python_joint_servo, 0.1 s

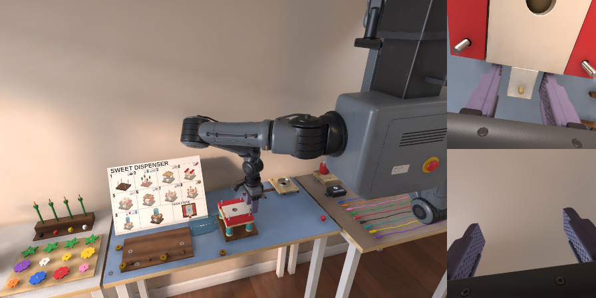R joints -10 6 1 138 -2 -20 -23, 513 -245 472, 95 6 30, 10 87 -49, 94. L joints 86 61 -122 123 -60 -19 60, 321 297 96, 0 -1 -100, 100 6 0, 46. Torso joints 507. Base. Camera -555 608 845, 88 -19 -44, -22 -98 -2
right.servo_j([-0.175, 0.103, 0.019, 2.410, -0.035, -0.350, -0.407])
right.gripper.move(0.094)
left.servo_j([1.506, 1.068, -2.128, 2.146, -1.047, -0.338, 1.053])
left.gripper.move(0.046)
torso.move(0.507)
base.move(0.000, 0.000, 0.000)

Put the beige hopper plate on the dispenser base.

right.servo_j([-0.175, 0.102, 0.018, 2.410, -0.034, -0.349, -0.408])
left.servo_j([1.533, 1.084, -2.115, 2.174, -1.082, -0.321, 1.071])
